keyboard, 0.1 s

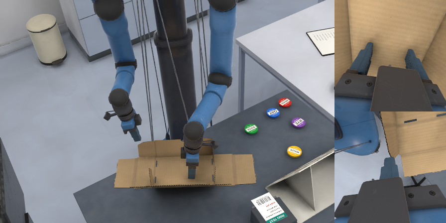R -267 1318 1217, 18 98 -7, -3 -7 -100, 0. L -48 1396 1098, -10 99 0, 3 0 100, 70. Base. Camera 1412, -7 69 72, 99 11 0

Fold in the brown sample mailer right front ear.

R> d2 f17 s1
